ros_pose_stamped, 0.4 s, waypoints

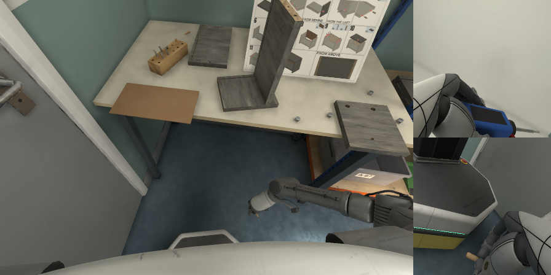R 318 -258 332, 0 0 -100, -23 97 0, 0, tips 18 42 123, 20 59 124, 7 48 70, -11 45 62. L 726 -34 1465, 62 51 -59, -74 15 -65, 35, tips 14 -24 133, 23 -75 136, 5 -75 136, -13 -67 131. Base. Head -5 56. Camera 126 -9 1286, 55 -5 -83, -9 -100 0
right_pose: {position: {x: 0.3182, y: -0.2584, z: 0.3320}, orientation: {x: -0.117, y: 0.993, z: 0.000, w: 0.001}}
right_gripper: {position: 0.0000}
right_thumb: {thumb_x: 0.0182, thumb_y: 0.0422, thumb_z: 0.1226}
right_index: {index_x: 0.0196, index_y: 0.0590, index_z: 0.1242}
right_middle: {middle_x: 0.0069, middle_y: 0.0479, middle_z: 0.0696}
right_ring: {ring_x: -0.0109, ring_y: 0.0453, ring_z: 0.0617}
left_pose: {position: {x: 0.7259, y: -0.0339, z: 1.4654}, orientation: {x: -0.651, y: 0.610, z: -0.057, w: 0.449}}
left_gripper: {position: 0.0348}
left_thumb: {thumb_x: 0.0143, thumb_y: -0.0240, thumb_z: 0.1331}
left_index: {index_x: 0.0231, index_y: -0.0749, index_z: 0.1362}
left_middle: {middle_x: 0.0050, middle_y: -0.0751, middle_z: 0.1362}
left_ring: {ring_x: -0.0128, ring_y: -0.0670, ring_z: 0.1315}
base: {forward: 0.0000, left: 0.0000, turn_left: 0.000}
head: {pan: -0.089, tilt: 0.976}

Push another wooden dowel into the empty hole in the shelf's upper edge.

right_pose: {position: {x: 0.3182, y: -0.2588, z: 0.3710}, orientation: {x: -0.117, y: 0.993, z: 0.000, w: 0.001}}
right_thumb: {thumb_x: 0.0192, thumb_y: 0.0478, thumb_z: 0.1205}
right_index: {index_x: 0.0204, index_y: 0.0539, index_z: 0.1219}
right_middle: {middle_x: 0.0069, middle_y: 0.0479, middle_z: 0.0695}
right_ring: {ring_x: -0.0109, ring_y: 0.0453, ring_z: 0.0616}
left_pose: {position: {x: 0.7253, y: -0.0338, z: 1.5051}, orientation: {x: -0.651, y: 0.610, z: -0.058, w: 0.449}}
left_gripper: {position: 0.0201}
left_thumb: {thumb_x: 0.0283, thumb_y: -0.0831, thumb_z: 0.0981}
left_index: {index_x: 0.0217, index_y: -0.0388, index_z: 0.1203}
left_middle: {middle_x: 0.0049, middle_y: -0.0523, middle_z: 0.1264}
left_ring: {ring_x: -0.0109, ring_y: -0.0619, ring_z: 0.1295}
base: {forward: 0.0002, left: -0.0001, turn_left: 0.000}
